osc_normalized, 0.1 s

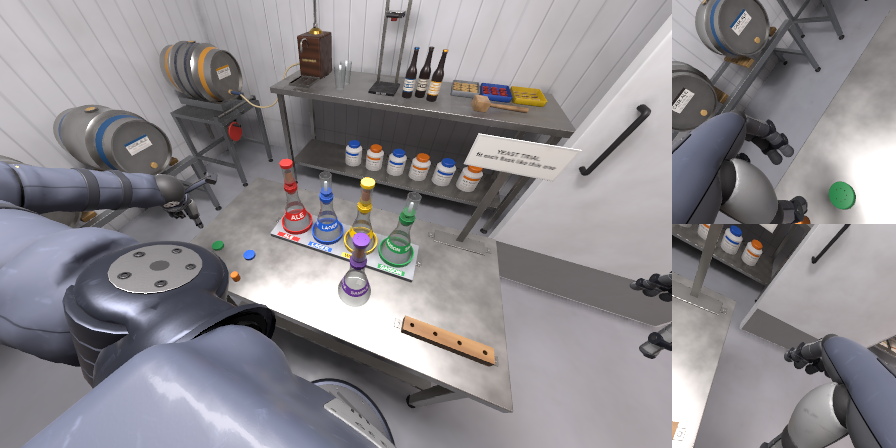R 499 -239 342, 0 0 -100, 100 0 0, 96, tips 15 -12 123, 21 106 124, 4 106 125, -13 107 122, -28 104 102. L 209 702 157, 1 0 -100, -17 -99 0, 42, tips 15 -19 124, 24 -76 125, 6 -76 125, -10 -40 66, -21 -39 60. Head 39 48. Camera 111 49 684, 52 42 -75, 63 -78 0

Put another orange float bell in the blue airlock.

[0.000, 0.000, 0.000, 0.000, 0.000, 0.000, -1.00, 0.000, 0.000, 0.000, 0.000, 0.000, 0.000, 0.000, 0.000, 0.000, 0.000, 0.000, 0.000, 0.000, 0.000, 0.000, -0.114, 0.006, -0.090, -0.001, 0.000, 0.067, 0.12, 0.000, 0.000, 0.000, 0.000, 0.000, 0.000, 0.000, 0.000, 0.000, 0.000, 0.000, 0.000, 0.000, 0.000, 0.000, 0.000, 0.000]
